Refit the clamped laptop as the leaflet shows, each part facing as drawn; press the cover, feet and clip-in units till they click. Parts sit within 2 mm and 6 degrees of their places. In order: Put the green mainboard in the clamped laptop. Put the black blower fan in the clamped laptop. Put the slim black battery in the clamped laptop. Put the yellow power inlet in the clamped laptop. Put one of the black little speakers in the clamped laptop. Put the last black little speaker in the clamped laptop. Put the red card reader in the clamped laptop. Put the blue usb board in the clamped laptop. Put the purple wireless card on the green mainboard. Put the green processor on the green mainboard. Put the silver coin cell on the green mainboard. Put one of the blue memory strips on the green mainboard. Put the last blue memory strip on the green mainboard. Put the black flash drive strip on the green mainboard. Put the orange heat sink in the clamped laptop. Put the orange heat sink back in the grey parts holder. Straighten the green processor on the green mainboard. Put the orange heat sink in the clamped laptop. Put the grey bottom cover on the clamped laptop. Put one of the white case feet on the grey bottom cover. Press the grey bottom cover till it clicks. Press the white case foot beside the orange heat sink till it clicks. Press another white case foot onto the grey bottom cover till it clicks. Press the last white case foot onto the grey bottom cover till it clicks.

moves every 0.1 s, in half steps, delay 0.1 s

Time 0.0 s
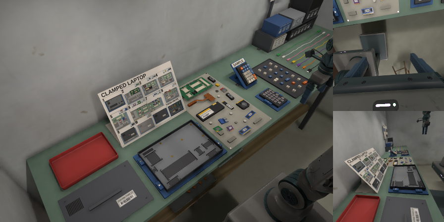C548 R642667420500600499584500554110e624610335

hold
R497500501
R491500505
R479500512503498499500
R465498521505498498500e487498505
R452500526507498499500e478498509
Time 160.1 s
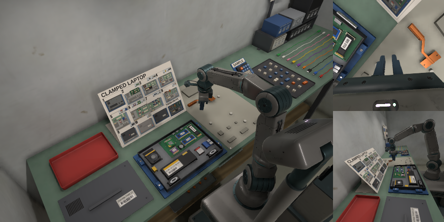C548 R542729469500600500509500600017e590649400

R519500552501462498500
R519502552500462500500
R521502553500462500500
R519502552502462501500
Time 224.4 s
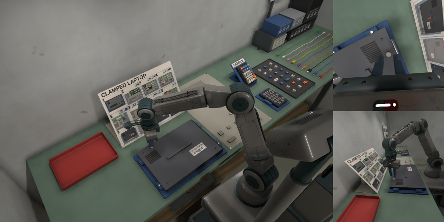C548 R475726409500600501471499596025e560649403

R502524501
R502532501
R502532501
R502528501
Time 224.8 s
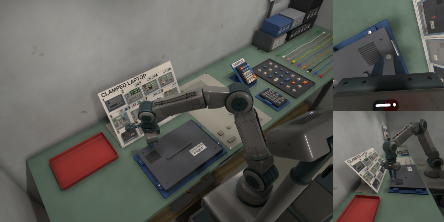C548 R475731409501600501471499596025e560650403

R502520501
R501512498
R500504500
Re501504507
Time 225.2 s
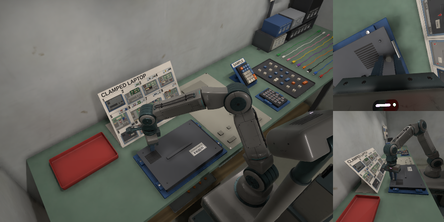C548 R476735409500600501471499596025e559650404

R500498500500500500475
hold
hold
hold
hold
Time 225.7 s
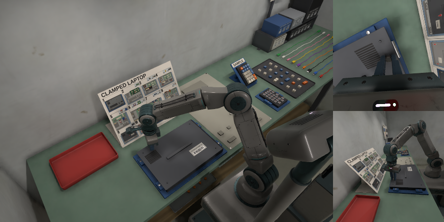C548 R475735409501600501471499596015e559651405

R500488500
R496474498
R487466489
R476470481
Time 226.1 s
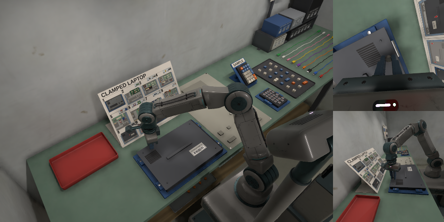C548 R475731409500600501471499596015e559650404

R466488474
R464506474
R474514481
R486514491
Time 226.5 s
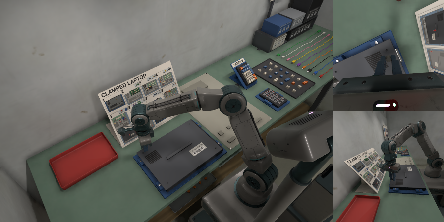C548 R468730404501600501471499596015e554652404

R496512498
R498512499
hold
hold
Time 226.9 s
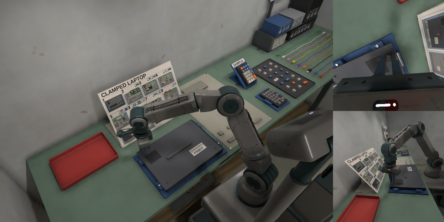C548 R467732403500600501471499596015e552654404

hold
R503502499
R503506499
R502508501500502500500
R500510500
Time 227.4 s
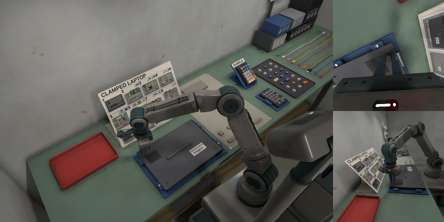C548 R467733403500600501471499596015e552654404

R500510500
R500508500
R500510500
hold
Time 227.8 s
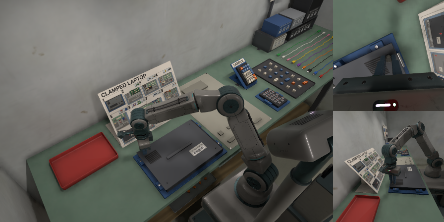C548 R467734403500600501472499596015e552654405

hold
R500504500
R500498500
R500494500
R500488500500502500500
R500490500500512500500
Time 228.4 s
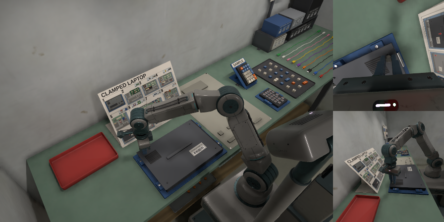C548 R467733403501600501472499596015e552654404

R500496500500526500500
R500500500498532499500
R502500501498532499500
R500500500500532500500
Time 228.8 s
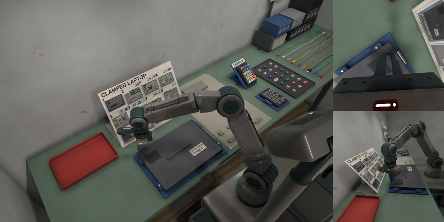C548 R467732403501600500490500600015e552653403

R500500500500534500500
R500500500500534500500
R500500500500532500500
R501500498500532500500
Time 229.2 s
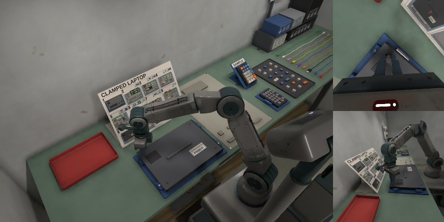C548 R467732403501600500515500599015e552653401

R500500500500530500500
R502500501500518500500
R500500500
R500500500500502500500
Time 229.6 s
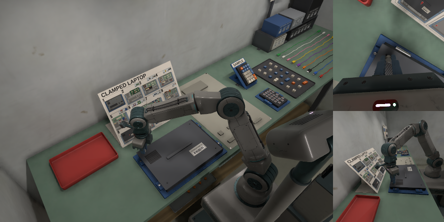C548 R467732403501600500532500595015e552652400

hold
hold
R500502500
R500506500
R502508501
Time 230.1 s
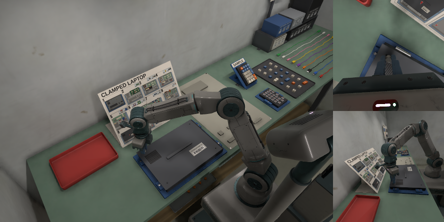C548 R467732403501600500532500595015e552652400

R502508501
R499508502
R500510500
hold
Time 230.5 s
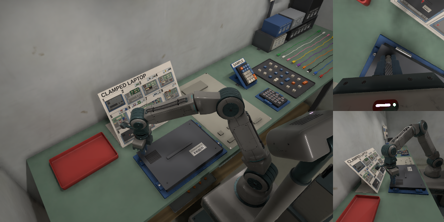C548 R467734403501600500532500595015e551652400

hold
R500504500
R499498502
R499494502
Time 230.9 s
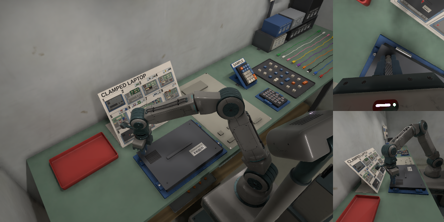C548 R467734403501600500532500595015e552652400

R500490500502498501500
R501490498502486501500
R500496500500474500500
R499500502500468500500e501504516
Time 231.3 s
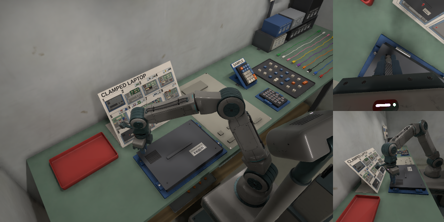C548 R467732403500600501525499597015e552652400

R500500500500466500500
R502498501500468500500
R500500500500468500500
R500500500500468500500
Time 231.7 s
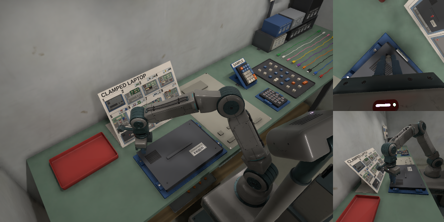C548 R467732404500600501502499600015e552653402

R500500500500468500500
R500500500500466500500
R500500500499468502500
R500500500499482502500
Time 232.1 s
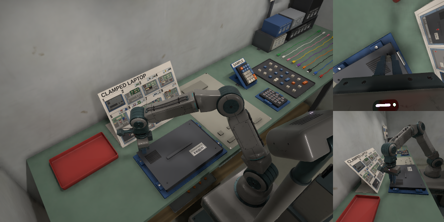C548 R467732403500600501477499597015e552653404

R500500500500494500500
R500500500
hold
hold
R501502498
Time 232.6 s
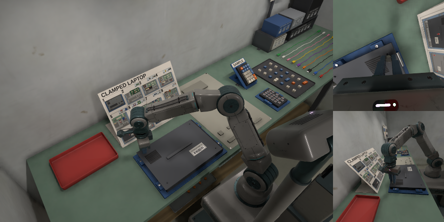C548 R467732404500600500472500596015e552653405

R501506498
R502508501
R502508501
R500508500
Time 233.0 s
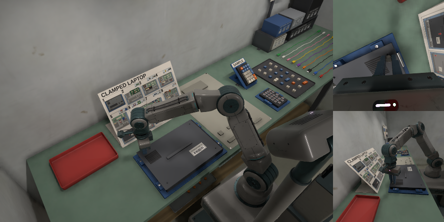C548 R467734403500600501472500596015e552654405

R500508500
R500508500
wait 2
R502496501
R505486504
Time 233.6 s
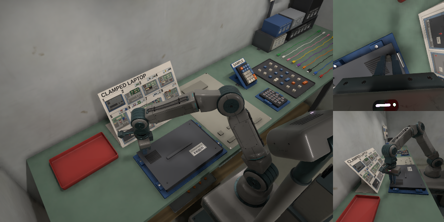C548 R467734403500600501472499596015e552653405

R521482517
R536490526
R538504527
R528514520
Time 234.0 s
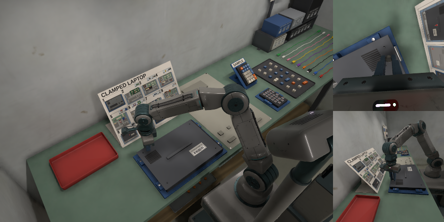C548 R472732407500600500472500596015e556651404

R514518511
R505516504
R500510500
hold
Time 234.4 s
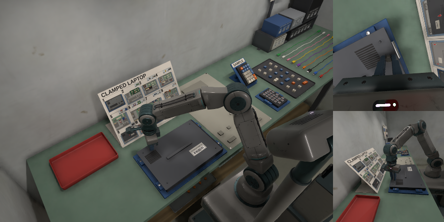C548 R475735409500600500472500596015e559650405

hold
R500500500500500500510
hold
hold
hold
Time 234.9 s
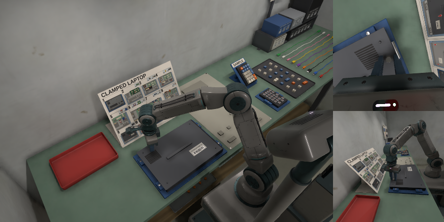C548 R475735409500600500472500596025e559651405

R500492500
R500478500
R500460500
R500448500
R500452500
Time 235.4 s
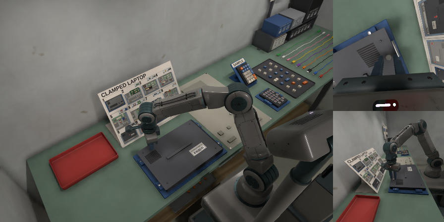C548 R475731409500600501472500596025e560650404

R502468501
R500490500
R500512500
R500518500
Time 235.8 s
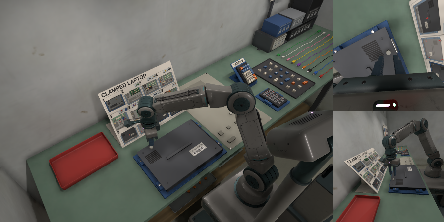C548 R475724409500600501472499596025e561649402

hold
R500502500
hold
hold
R500512500
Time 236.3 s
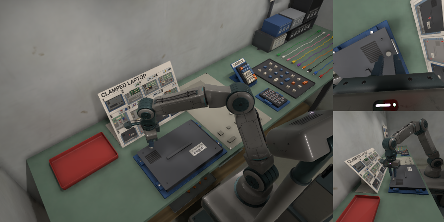C548 R475726409500600500472500596025e560649403

R500524500
R502532501
R502532501
R500528500
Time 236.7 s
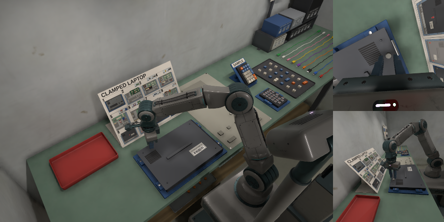C548 R475730409500600500472500596025e560650404

R498522499
R500512500
hold
hold
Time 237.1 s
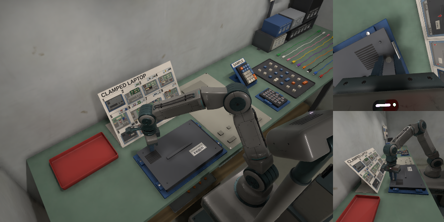C548 R475735409500600500472500596025e559650405

R500500500500500500475
hold
hold
hold
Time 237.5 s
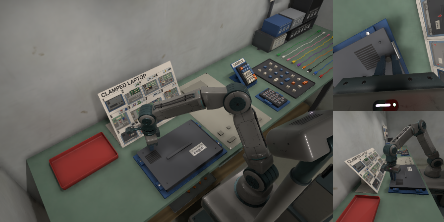C548 R475735409500600500472500596015e559650405

R500492500
R499480497
R493470492
R483468485
R472478480e480512504
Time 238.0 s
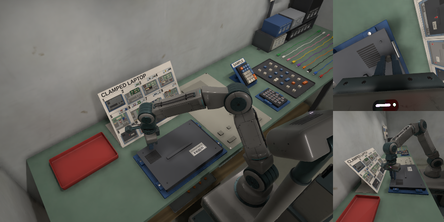C548 R474732409500600501472500596015e559650404

R466496474e470518507
R468512478
R482516487
R494514495
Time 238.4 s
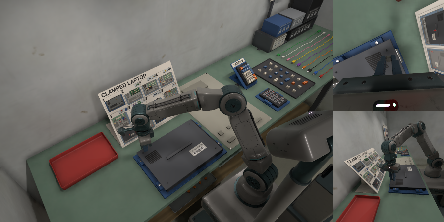C548 R468730404501600501472500596015e553653404

R498512499
hold
R500504500
hold
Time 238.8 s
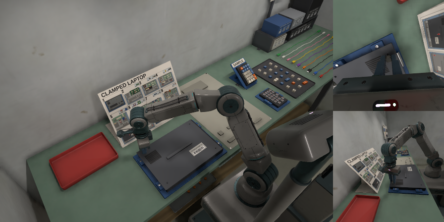C548 R467732403500600501472500596015e552654405

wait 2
R502500501
R502504501
R502506501
R500508500
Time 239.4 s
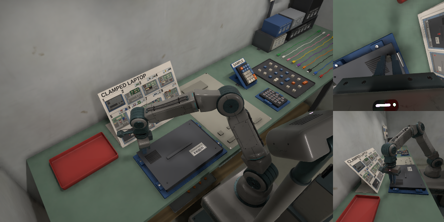C548 R467733403500600501472500596015e552654405

R500508500
R500508500
R500508500
hold
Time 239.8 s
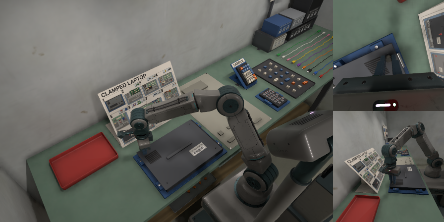C548 R467734403500600501472499596015e552654405

hold
R500510500
R500512500
R500516500
R500520500
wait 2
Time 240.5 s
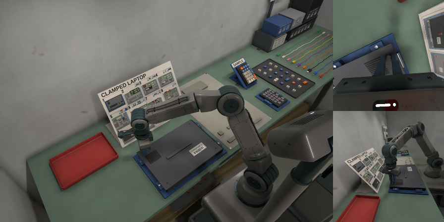C548 R467734403500600501472499596015e552654405

hold
hold
R497506501
R497500501
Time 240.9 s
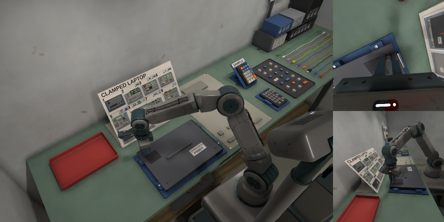C548 R468735403500600501472499596015e552654405

R497496501
R498494499
hold
hold
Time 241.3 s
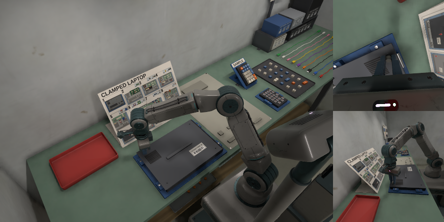C548 R467734403500600501472500596015e552654405

hold
R502494501
R500488500
R500490500
hold
